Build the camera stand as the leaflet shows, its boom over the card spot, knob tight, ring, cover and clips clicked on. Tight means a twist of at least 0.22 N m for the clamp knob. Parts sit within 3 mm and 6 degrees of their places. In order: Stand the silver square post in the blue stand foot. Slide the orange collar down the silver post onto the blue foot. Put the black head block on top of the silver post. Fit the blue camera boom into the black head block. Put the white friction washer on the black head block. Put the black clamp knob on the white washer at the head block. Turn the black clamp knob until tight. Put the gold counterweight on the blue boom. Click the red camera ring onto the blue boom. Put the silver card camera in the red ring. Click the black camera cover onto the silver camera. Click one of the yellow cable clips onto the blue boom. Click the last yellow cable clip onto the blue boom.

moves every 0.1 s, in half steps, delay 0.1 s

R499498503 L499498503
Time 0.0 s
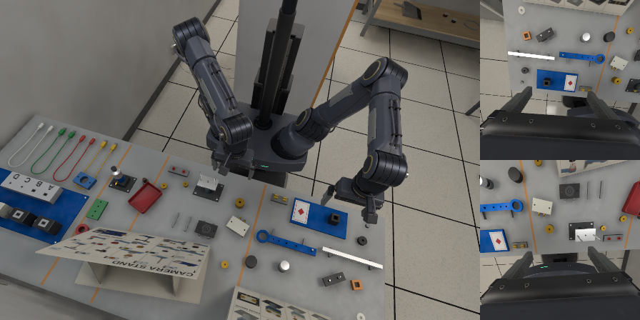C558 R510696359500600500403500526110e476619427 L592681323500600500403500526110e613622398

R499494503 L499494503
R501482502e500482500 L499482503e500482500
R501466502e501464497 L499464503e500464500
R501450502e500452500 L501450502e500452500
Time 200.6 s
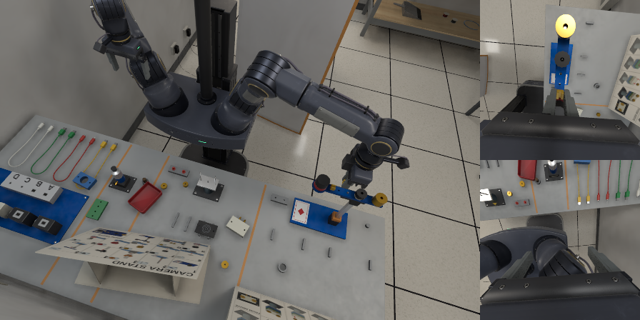C558 R419665438500600500405500530110e387620508 L595677341501600500471501404014e527610380

L499534503
L499526503
L501518502498498501500
L501514502
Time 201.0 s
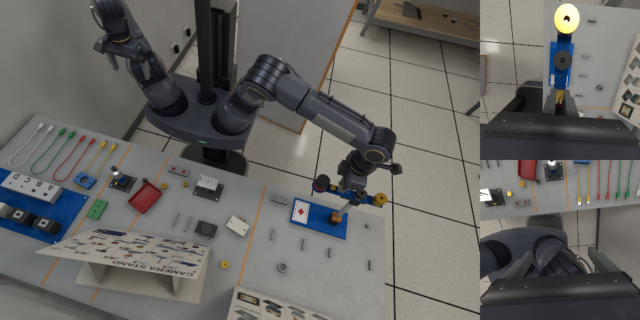C558 R419665438500600500405500530110e387620508 L595684341501600500471501404014e527611379

L501514502
L498512501499502498500e492506492
L499510503498502496500
L497508503
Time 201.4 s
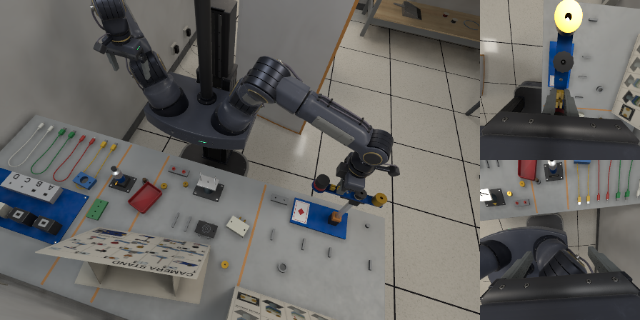C558 R419665438500600500405500530110e387620508 L595687341502600499471500404014e527612377

L499506503499500498500
hold
hold
L501498502501500502500
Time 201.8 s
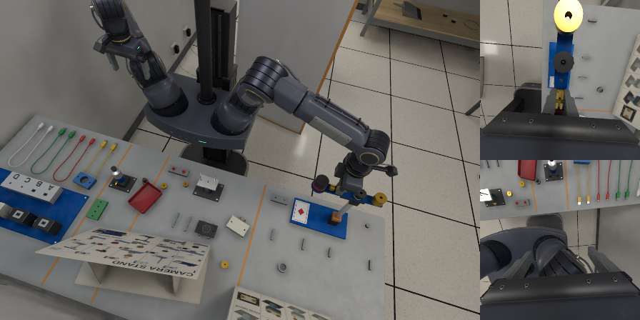C558 R419665438500600500405500530110e387620508 L595688341503600499471500404014e526612377

L501494502502500504500
L501494502
L501494502
hold
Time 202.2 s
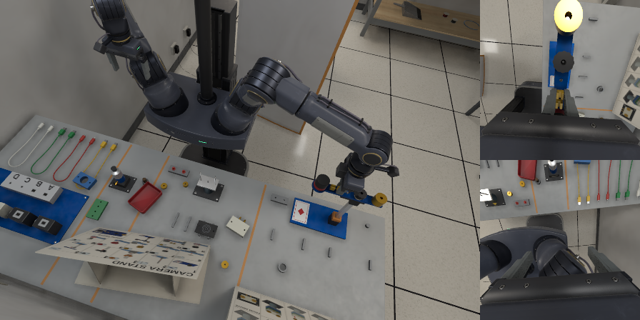C558 R419665438500600500405500530110e387620508 L595687341501600499471500404014e527612377

hold
L498498501500500500500
hold
hold
L499496503
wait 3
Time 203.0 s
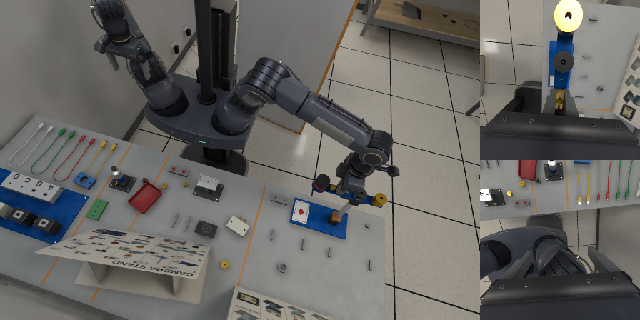C558 R419665438500600500405500530110e387620508 L596687341501600500471500404014e527612377

L499496503500500500515
hold
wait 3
L500500500
hold
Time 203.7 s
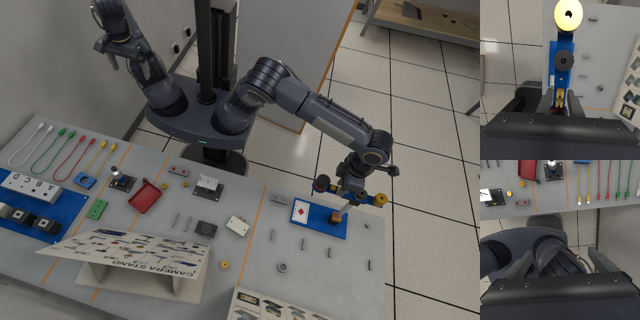C558 R419665438500600500405500530110e387620508 L595687341501600500471500404029e527612377

hold
hold
L499480503500500500540
L499458507500500500540
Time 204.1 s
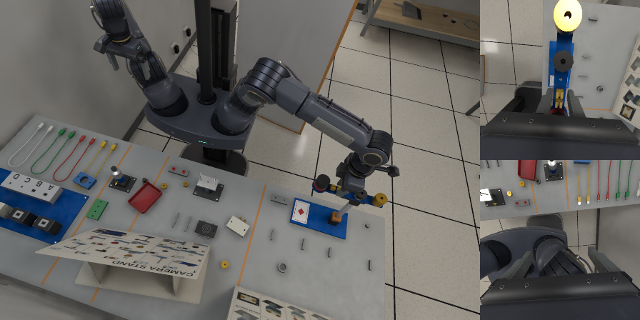C558 R419665438500600500405500530110e387620508 L595686341501600500471500404029e527612378

L498436520500500500540
L495422539500500500540
L489420561500500500531e484462555
L486428574e478464560
